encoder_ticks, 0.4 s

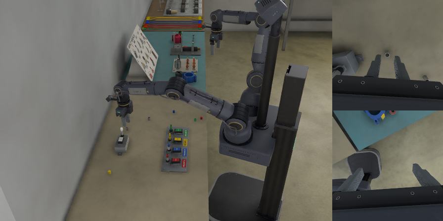R joints -12 2 -27 90 -18 83 -14, 377 -389 246, 0 0 -100, 0 -100 0, 110. L joints 8 59 3 41 -23 79 1, 654 305 53, 0 0 -100, 5 -100 0, 29. Torso joints 497. Base. Camera -231 1576 1177, 37 -74 -57, -90 -43 -3
1915,2075,1741,3067,1838,2995,1891,110,2134,2718,2081,2518,1791,2944,2057,29,497,0,0,2048

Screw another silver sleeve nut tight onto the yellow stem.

1915,2075,1741,3067,1838,2995,1891,110,2150,2730,2101,2543,1767,2907,1906,29,497,0,0,2048
